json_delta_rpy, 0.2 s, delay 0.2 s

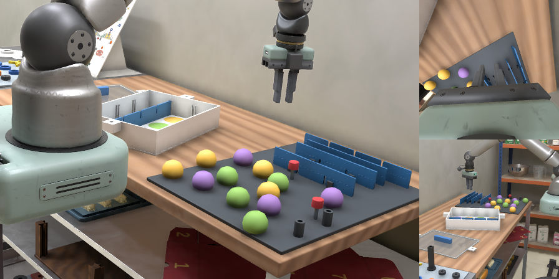R 663 52 146, 0 0 -100, 92 -40 0, 20. Base. Camera -456 -892 499, 65 69 -31, 74 -66 8

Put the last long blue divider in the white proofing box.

{"arm": {"position": {"x": 22.5, "y": -43.1, "z": -1.1}, "rotation": {"roll": -0.1, "pitch": 0.1, "yaw": 6.4}}}
